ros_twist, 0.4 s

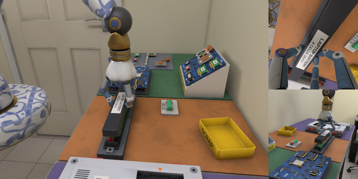R 466 -111 75, 0 0 -100, 92 -40 0, 31, tips 0 -35 146, 10 15 141, -9 15 141. Camera 339 -674 411, 25 86 -45, 96 -29 -2

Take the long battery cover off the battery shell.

twist: {linear: {x: 0.001, y: 0.002, z: 0.018}, angular: {x: 0.00, y: 0.00, z: 0.00}}
gripper: {position: 0.014}
thumb: {thumb_x: 0.000, thumb_y: 0.000, thumb_z: 0.000}
index: {index_x: -0.022, index_y: 0.012, index_z: -0.015}
middle: {middle_x: 0.025, middle_y: 0.012, middle_z: -0.017}
